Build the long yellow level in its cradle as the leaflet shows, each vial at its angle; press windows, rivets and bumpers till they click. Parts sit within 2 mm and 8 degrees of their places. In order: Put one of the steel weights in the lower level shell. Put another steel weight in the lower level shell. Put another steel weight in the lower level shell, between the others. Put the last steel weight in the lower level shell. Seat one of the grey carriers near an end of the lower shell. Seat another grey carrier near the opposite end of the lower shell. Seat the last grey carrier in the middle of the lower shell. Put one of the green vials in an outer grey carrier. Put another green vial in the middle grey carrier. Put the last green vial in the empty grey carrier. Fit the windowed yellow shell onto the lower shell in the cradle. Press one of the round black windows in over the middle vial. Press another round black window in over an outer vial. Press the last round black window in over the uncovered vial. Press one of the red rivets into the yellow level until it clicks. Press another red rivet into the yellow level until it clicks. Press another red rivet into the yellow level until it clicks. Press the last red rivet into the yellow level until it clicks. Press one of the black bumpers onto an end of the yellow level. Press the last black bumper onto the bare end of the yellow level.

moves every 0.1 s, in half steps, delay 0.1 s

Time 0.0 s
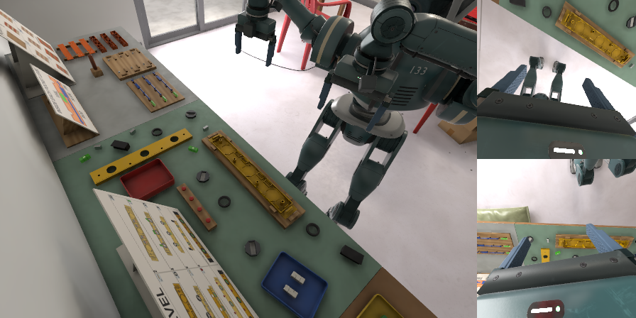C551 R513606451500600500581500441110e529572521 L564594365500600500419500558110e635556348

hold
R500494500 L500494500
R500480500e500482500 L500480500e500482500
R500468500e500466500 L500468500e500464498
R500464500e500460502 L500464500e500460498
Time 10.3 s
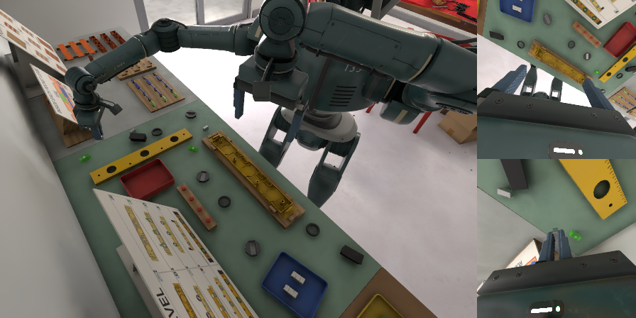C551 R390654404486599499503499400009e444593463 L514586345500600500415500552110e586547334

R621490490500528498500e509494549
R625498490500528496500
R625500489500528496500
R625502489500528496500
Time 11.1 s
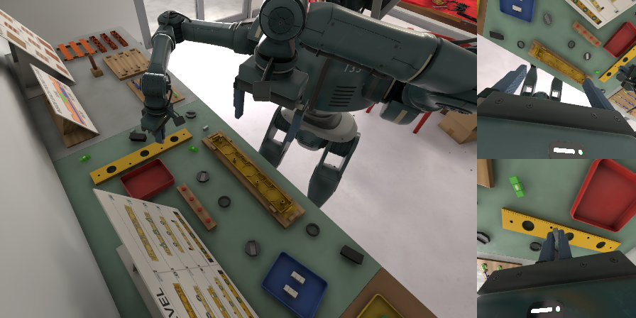C551 R443653399488599504462499407009e446593471 L514586345500600500415500552110e586547334

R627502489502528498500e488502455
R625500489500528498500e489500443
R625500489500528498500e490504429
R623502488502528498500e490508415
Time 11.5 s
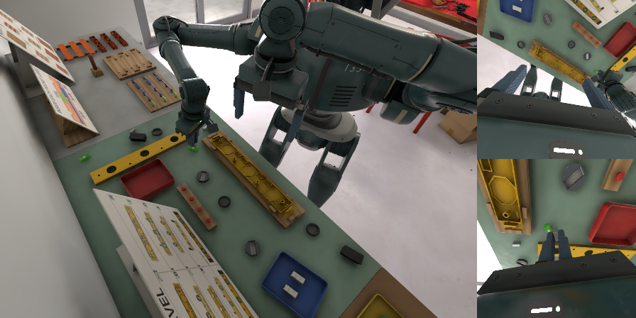C551 R471653396489599507443499417009e443594458 L514586345500600500415500552110e586547334

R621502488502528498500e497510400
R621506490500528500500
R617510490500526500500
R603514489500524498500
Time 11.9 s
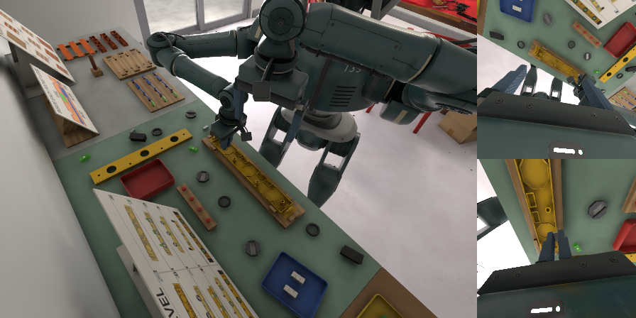C551 R497655393490599510428499431009e445597434 L514586345500600500415500552110e586547334

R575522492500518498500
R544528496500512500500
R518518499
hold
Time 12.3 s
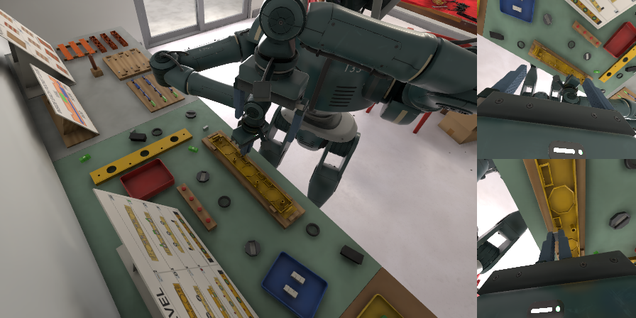C551 R509659392491599511422499438009e449602422 L514586345500600500415500552110e586547334

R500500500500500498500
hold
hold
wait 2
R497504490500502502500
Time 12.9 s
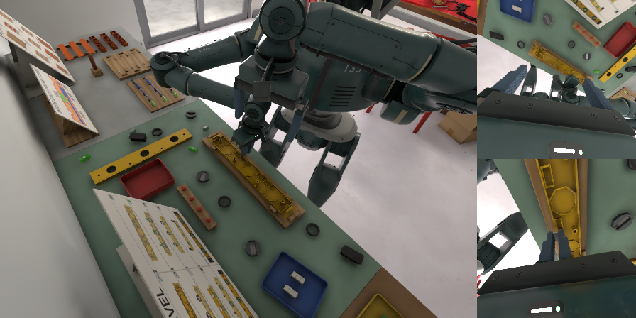C551 R509659392491599511422500438009e449602423 L514586345500600500415500552110e586547334

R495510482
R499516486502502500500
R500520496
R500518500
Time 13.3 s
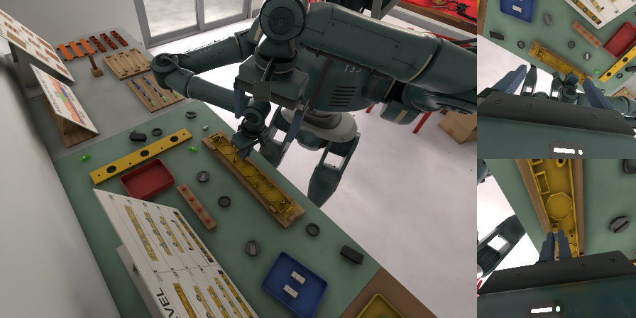C551 R508662389491599512421500439009e449604421 L514586345500600500415500552110e586547334

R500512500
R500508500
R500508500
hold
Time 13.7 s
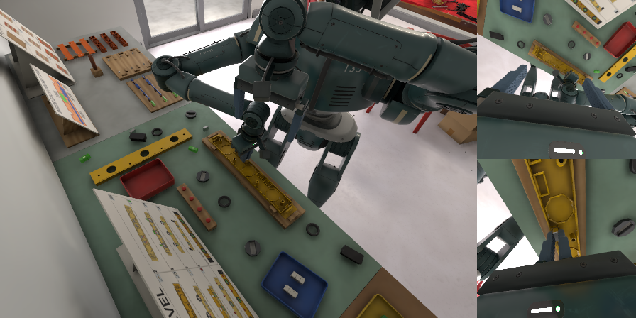C551 R508665389491599512421500439009e450605422 L514586345500600500415500552110e586547334

hold
R500502500500500500510
R500502500500500500506
hold
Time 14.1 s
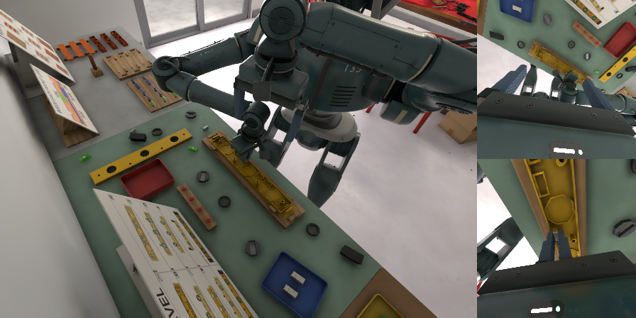C551 R508665389491599511421500439015e450605422 L514586345500600500415500552110e586547334

hold
hold
hold
R500490500
R500478500
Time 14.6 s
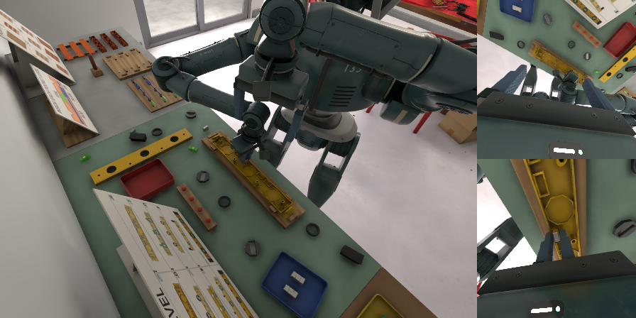C551 R508664389491599512421500439015e449605422 L514586345500600500415500552110e586547334

R500468500
R494460502
R469460510498510500500e482466537
R441464521496520502504
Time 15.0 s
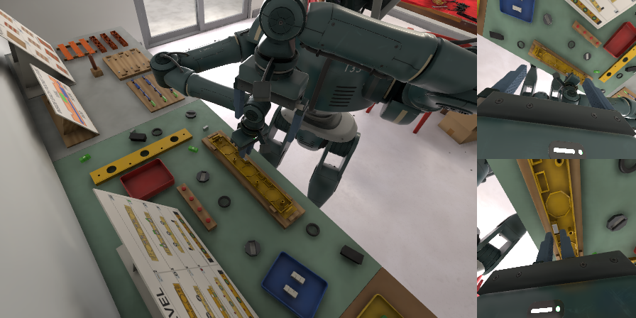C551 R505656390491599511419499441015e448599425 L514586345500600500415500552110e586547334

R414478530494528502500
R398492533494530500500
R392500534496532500500
R392502536496532502500
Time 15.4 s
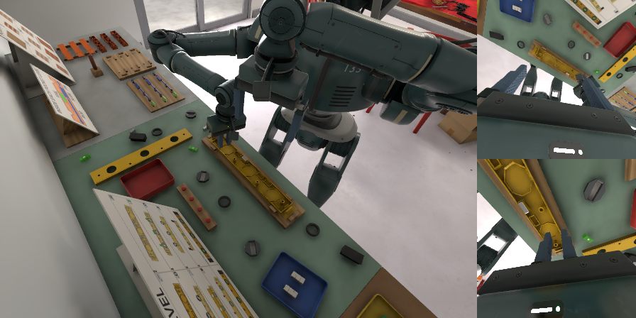C551 R484653397494599508408497461019e443596452 L514586346500600500415500552110e586547334

R390502536496532502500
R390504536496532500500
R392506534494532500500
R392504534496532502500
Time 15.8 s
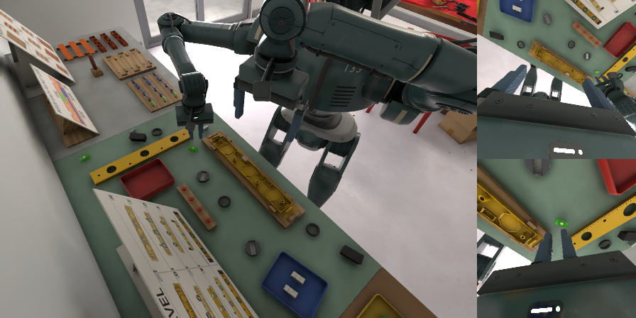C551 R460654406496600506401497485019e447594476 L514586345500600500415500552110e586547334

R392504534496532500500
R392504534496534500500
R390504536496534500500
R390504536496532500500
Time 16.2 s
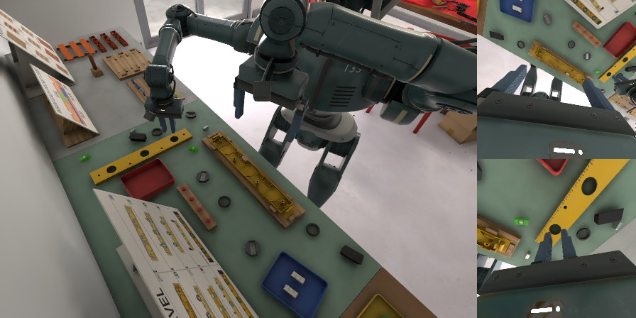C551 R436655414498600503401497511019e451592485 L514586345500600500415500552110e586547334

R392506536496532500500
R394508535496532500500
R400514531496530498500
R410518527496528498500
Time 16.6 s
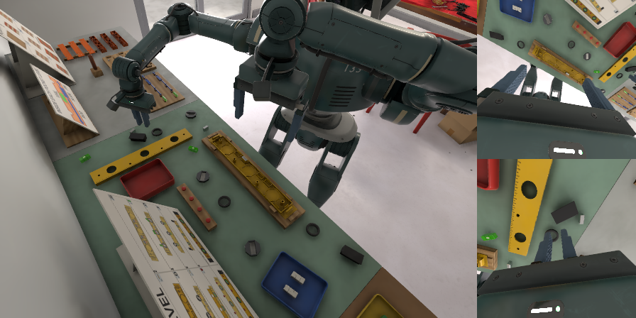C551 R413657423500600501406500535019e451592485 L514586345500600500415500552110e586547334

R437522519498520500500
R466524508500510502500
R486516501500504502500
R496506500
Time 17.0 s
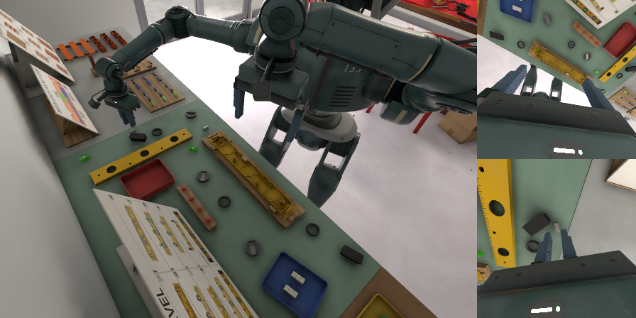C551 R403661426500600500410500544019e450593483 L514586345500600500415500552110e586547334

R500500498500500500500
hold
hold
R500500500
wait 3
R500512500
R500522500500502500500
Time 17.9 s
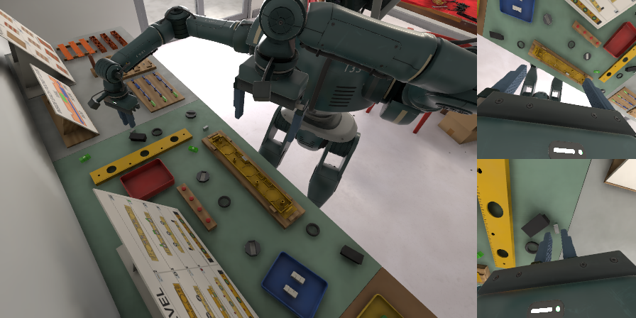C551 R403661426500600500410500544019e450594482 L514586345500600500415500552110e586547334

R500530500
R500532500
R502526500
R502518500
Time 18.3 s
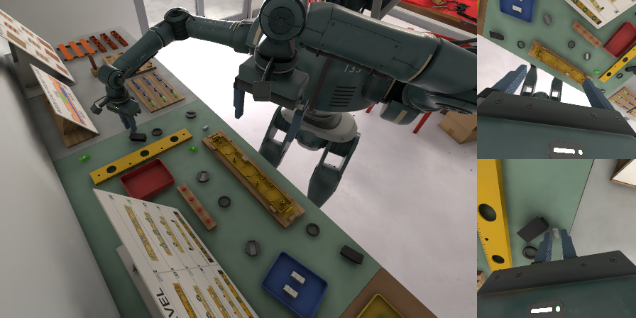C551 R403668426500600500411500545019e450595481 L514586345500600500415500552110e586547334

R500508500
hold
hold
R500500500500500500487
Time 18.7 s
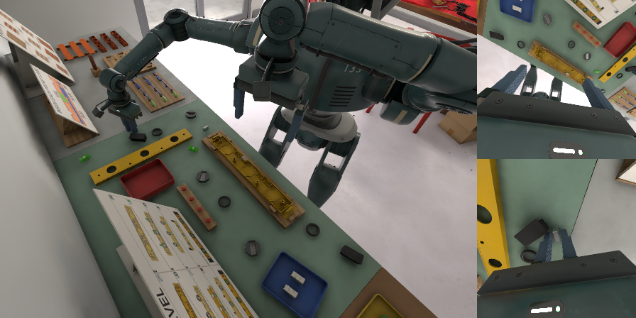C551 R403669426500600500411500545019e449595481 L514586345500600500415500552110e586547334

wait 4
R500500500500500500496
hold
hold
R500490500
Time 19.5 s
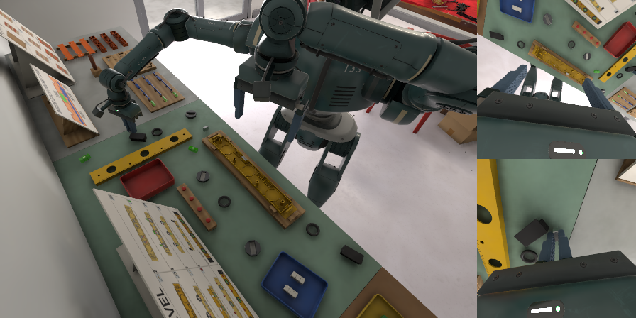C551 R403669426500600500411500545009e449595481 L514586345500600500415500552110e586547334

R500478500
R500466500
R504458498
R523450489502492500500
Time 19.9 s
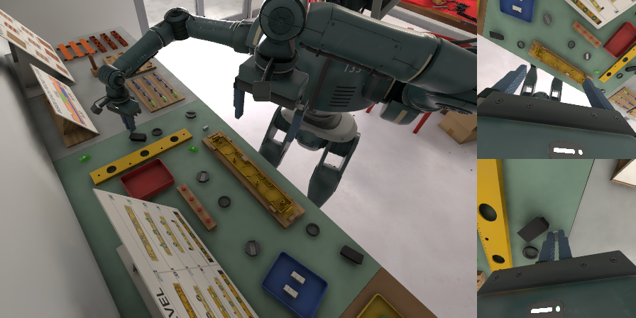C551 R403664426500600500411500545009e450594482 L514586345500600500415500552110e586547334

R547448478502482500500
R576462466500478498500
R596476455500474498500
R603488451500474500500
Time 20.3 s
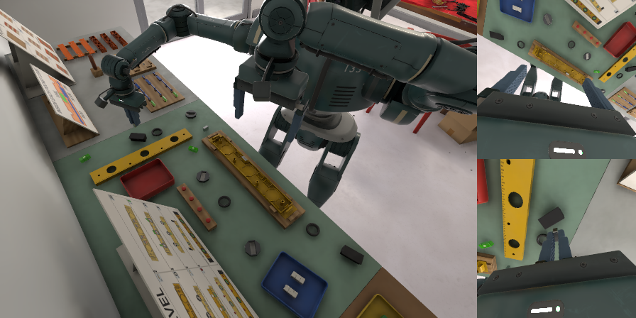C551 R416654419500600500405500532009e451592485 L514586345500600500415500552110e586547334

R605496451500474500500
R609500450500472498500
R609500450500472498500
R605500451500474498500
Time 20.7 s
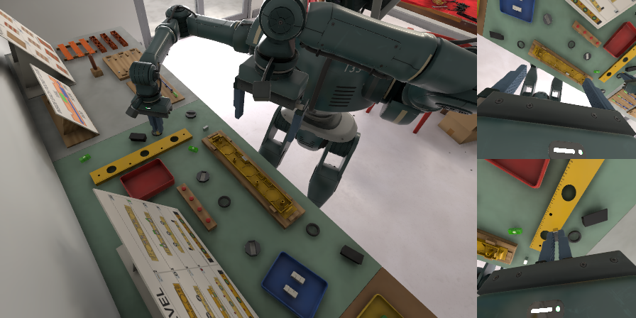C551 R439653408499600500401499512009e449594481 L514586345500600500415500552110e586547334

R607500452500474498500
R607500452500472498500e479512437
R605500451500472498500e480508425
R603498449498474498500
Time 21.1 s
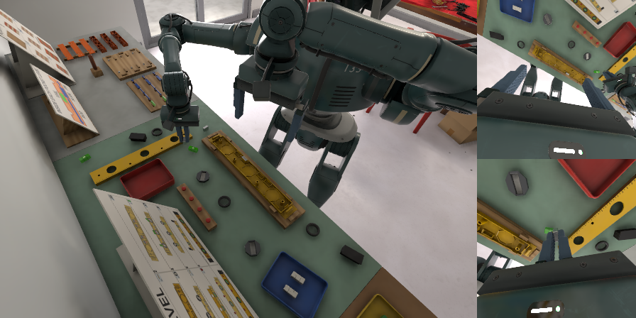C551 R463653397500600501400500491009e445596467 L514586345500600500415500552110e586547334

R605500449498474498500
R605500451500474500500
R605500453500474500500
R607500452500472498500e512512380
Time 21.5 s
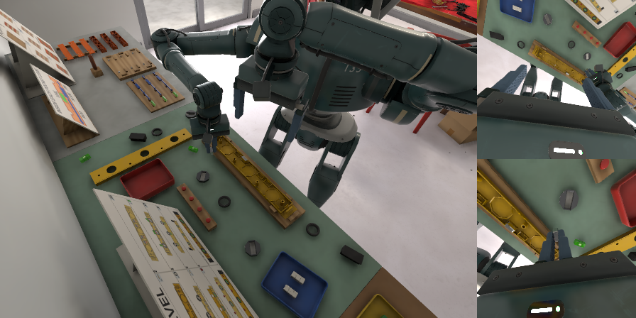C551 R486653386500600501404500471009e444601443 L514586345500600500415500552110e586547334

R605500449500472498500
R605500449498474498500
R603504451498474498500
R598510455500474500500
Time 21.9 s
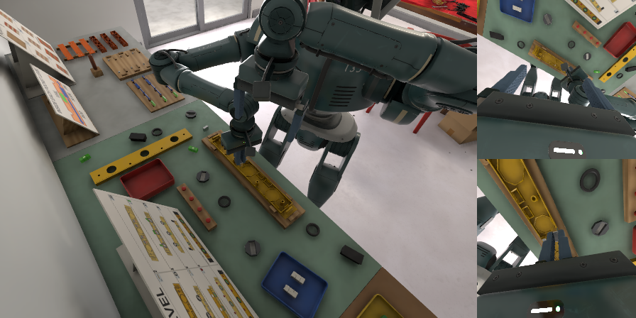C551 R509654374500600500412501452009e452604416 L514586345500600500415500552110e586547334

R586516460500478500500
R562522471498484498500
R535524484498490498500
R514518493
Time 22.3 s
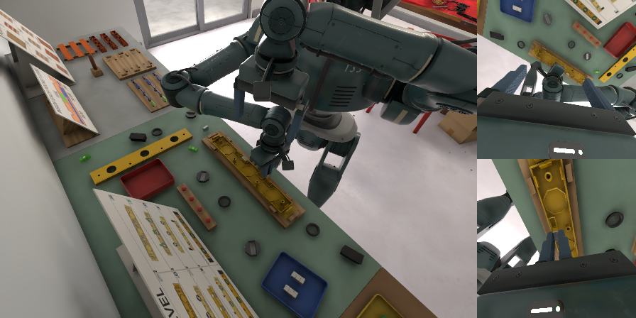C551 R526658366500600500421500439009e461607403 L514586345500600500415500552110e586547334

hold
hold
hold
hold
hold
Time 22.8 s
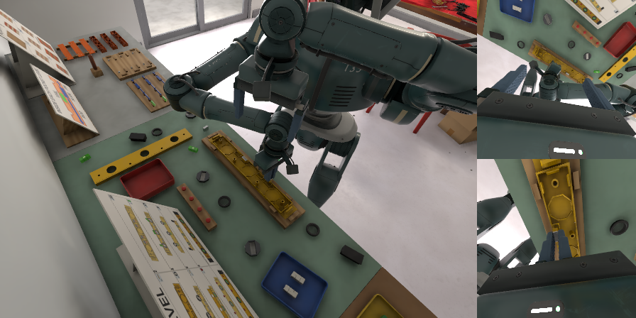C551 R526659366500600500421501438009e461608402 L514586345500600500415500552110e586547334

hold
R498504500500498502500
R498510500
R500516500
R500520500
R500518500
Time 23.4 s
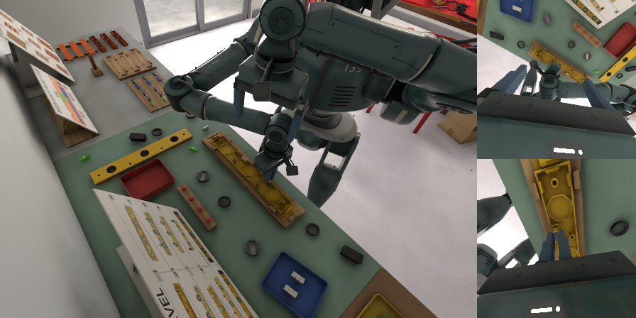C551 R526662366500600500422500438009e462609402 L514586345500600500415500552110e586547334

R500514500
R500510500
R500508500
hold
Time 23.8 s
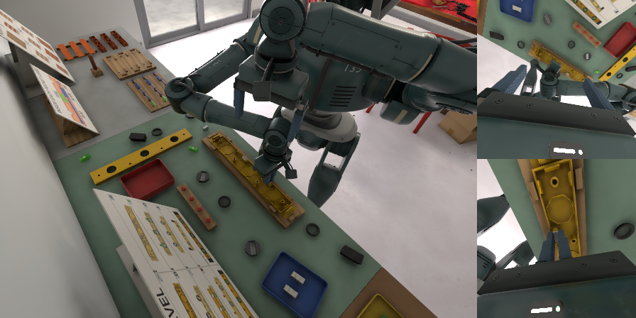C551 R526665366500600500422500438009e462610403 L514586345500600500415500552110e586547334

hold
hold
R500500500500500500510
R500500500500500500506
hold
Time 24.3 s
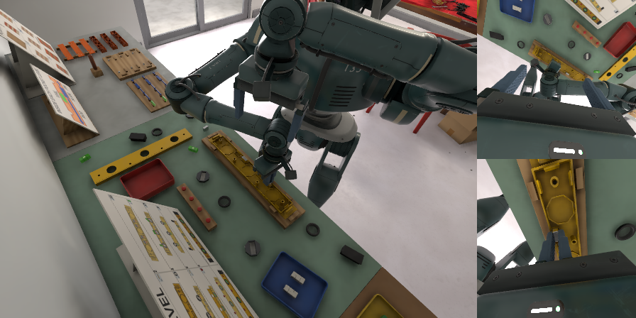C551 R526665366500600500422500438016e462610403 L514586345500600500415500552110e586547334

hold
hold
hold
R498490500
R498480502
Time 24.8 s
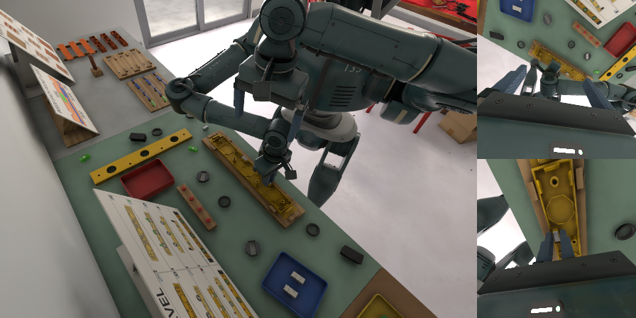C551 R526664366500600500422500438015e462610403 L514586345500600500415500552110e586547334

R500468502
R494460500
R466458498498508500500
R432464498496518502504
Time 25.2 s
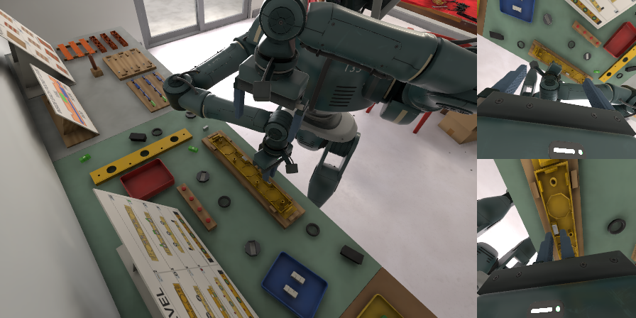C551 R523656366500600499420499440015e459606404 L514586345500600500415500552110e586547334

R402478497494524502500
R384490496492526502500
R378498496492526502500
R376502496494526500500
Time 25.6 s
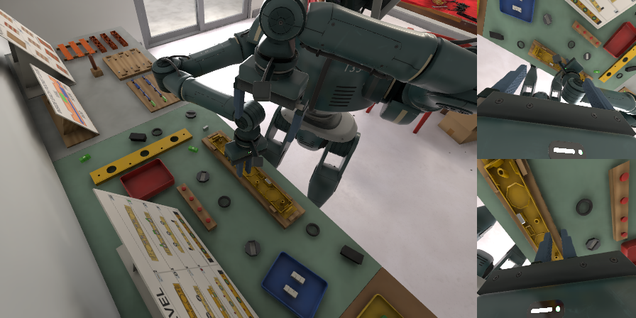C551 R499653365498600494410496456019e449602423 L514586345500600500415500552110e586547334

R376504496494528500500e474488583
R378504496492528500500e480486577
R376504494492528500500
R378504494492526500500
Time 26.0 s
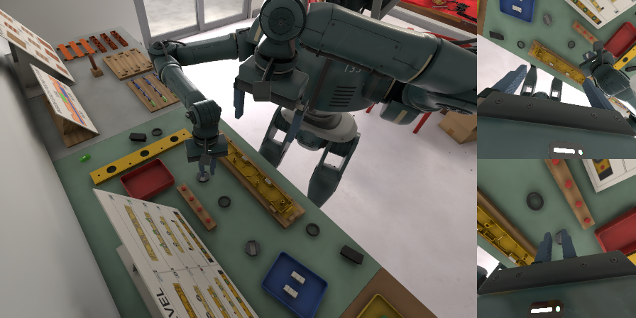C551 R471654365498599489403495477019e444600440 L514586345500600500415500552110e586547334

R378502492492526500500
R378502488492528500500
R377504478492528500500
R382502468492526498500
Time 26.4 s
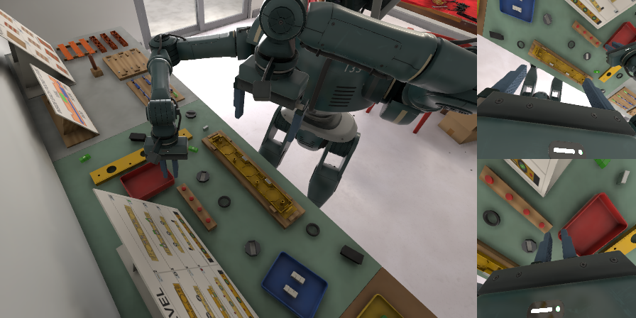C551 R444654362496599484400495498019e444600446 L514586346500600500415500552110e586547334

R388502454492526498500
R395504442492526498500
R403510433490526497500
R419518432492524498500
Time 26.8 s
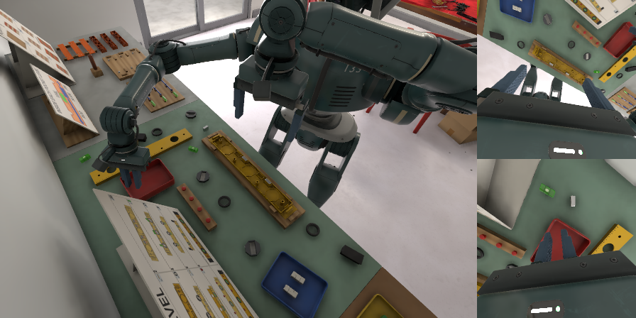C551 R420656351495598479402499518019e445602434 L514586345500600500415500552110e586547334

R448528451494518500500
R475532473496510500500
R491522489
hold
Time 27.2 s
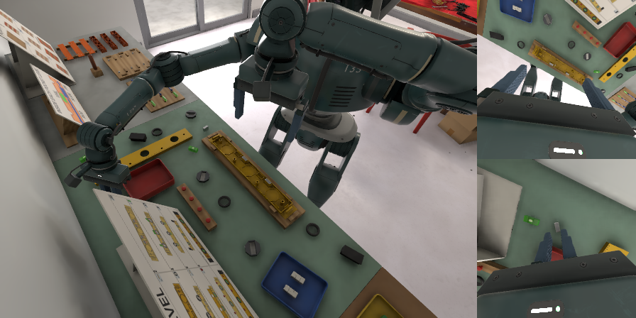C551 R412661345494597477404501526019e448604425 L514586345500600500415500552110e586547334

hold
hold
hold
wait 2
R498510498500502502500
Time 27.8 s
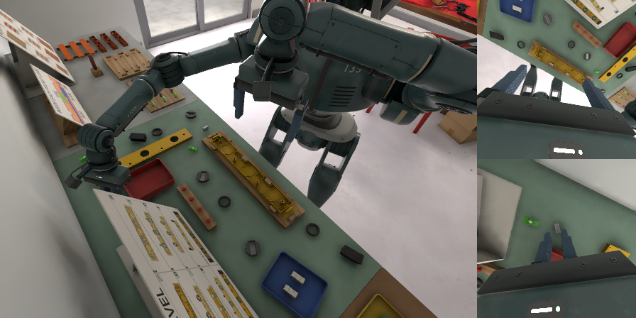C551 R412661345494597477403500526019e448604425 L514586345500600500415500552110e586547334

R494520494
R494528492
R496532492
R500526494
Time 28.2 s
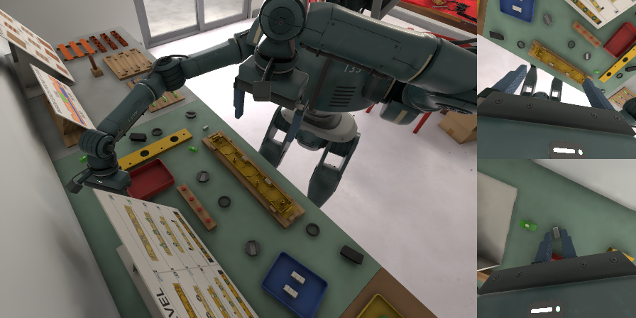C551 R411667343493597477404499527019e450606422 L514586345500600500415500552110e586547334

R500516496
hold
R500502500
R500500500500500500487
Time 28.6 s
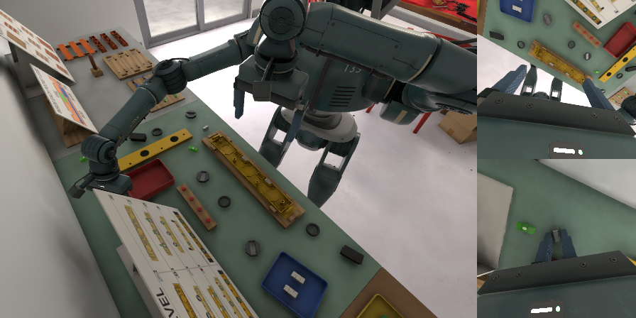C551 R411669343493597477404499527019e450607421 L514586345500600500415500552110e586547334

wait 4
R500500500500500500496
hold
hold
R500490500
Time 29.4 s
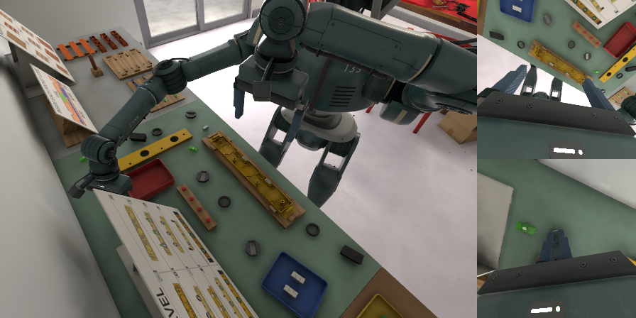C551 R411669343493597477404499527009e450607421 L514586345500600500415500552110e586547334

R500480500
R498466500
R502456502
R517442513500492500500
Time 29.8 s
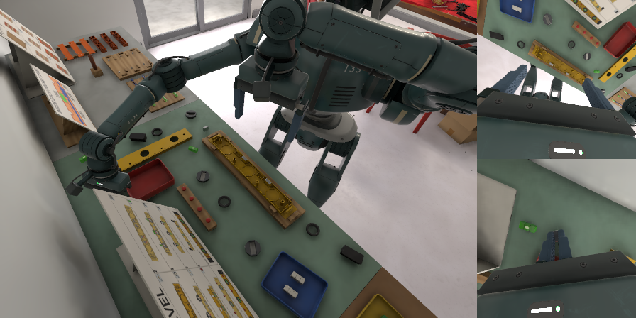C551 R411663343493597477404499527009e449604422 L514586345500600500415500552110e586547334

R535432528502484500500
R560450549502478498500
R583474564502474498500e479484591
R599492567504474500500
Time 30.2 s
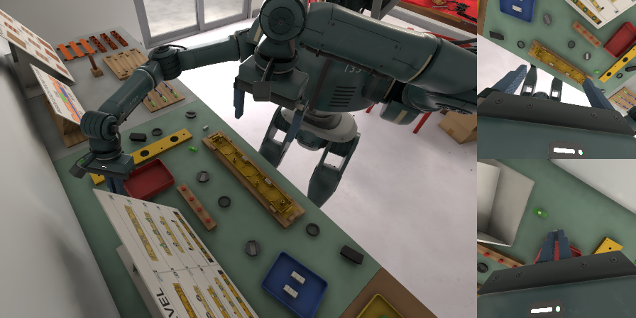C551 R421652350496597476401499514009e444600437 L514586345500600500415500552110e586547334

R611498562502472498500
R616502550502472498500
R620500540502472498500
R622502532502472498500
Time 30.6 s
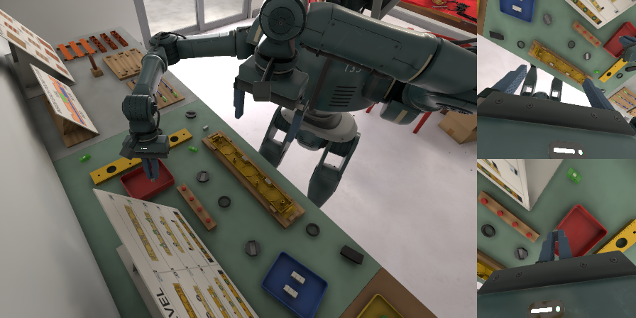C551 R446651362500597477400498494009e443599450 L514586345500600500415500552110e586547334

R625502525502472498500
R625502521502472498500
R625502519500472498500
R627502517500470498500
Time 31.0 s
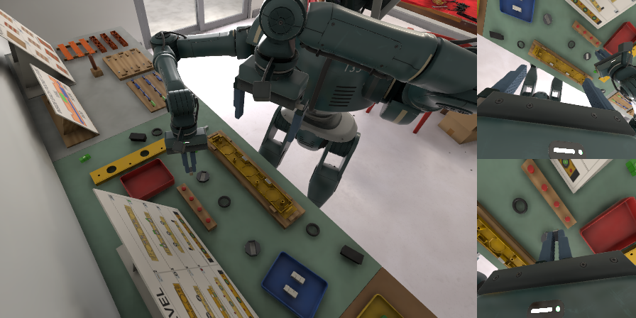C551 R473651367505598478404499473009e444601448 L514586345500600500415500552110e586547334

R625500517500472498500e505504448
R623502514500472498500
R619506514498472498500
R615514514498474496500
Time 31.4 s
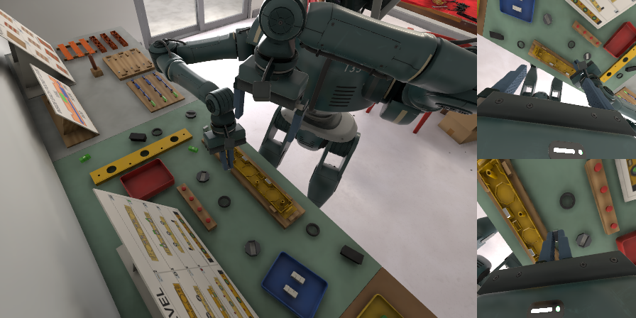C551 R500652370510597480412499453009e445603435 L514586345500600500415500552110e586547334

R605522514498476496500
R572528510498482498500
R540532504498490500500
R516522501
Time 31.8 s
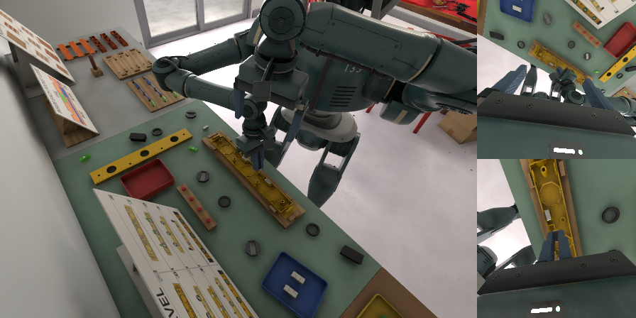C551 R520657372514597481420500439009e450609423 L514586345500600500415500552110e586547334

R504508500500498498500
hold
R498500500500500500500
hold
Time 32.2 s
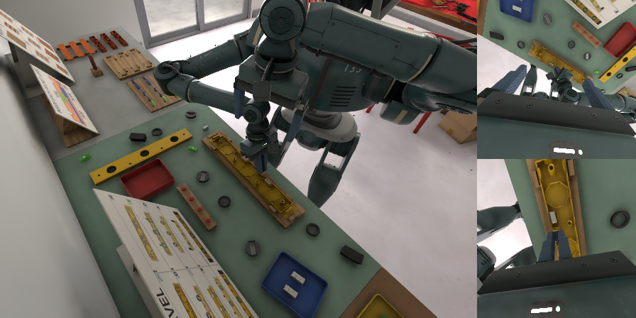C551 R521659372515597481421500438009e450610424 L514586345500600500415500552110e586547334

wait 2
R500504502500500502500
R498510504
R500516504502498502500
R500520502
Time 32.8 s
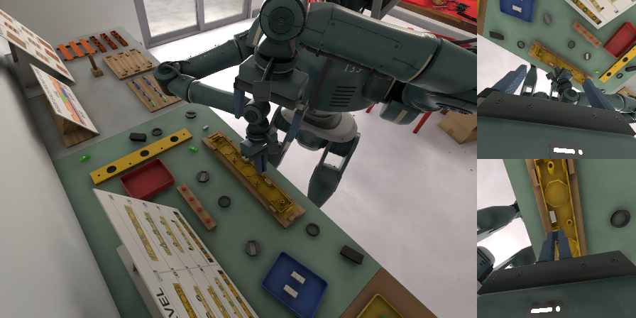C551 R521661373514597481421499438009e450611424 L514586345500600500415500552110e586547334

R500518500500500500500
R500512498
R500508498
R500508500
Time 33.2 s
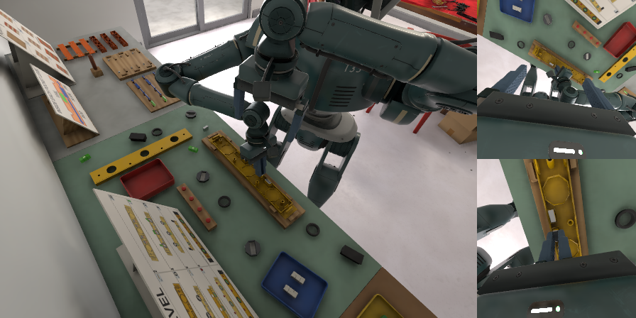C551 R521664373514597481422499438009e450612424 L514586345500600500415500552110e586547334

hold
hold
R500500500500500500510
R500500500500500500506
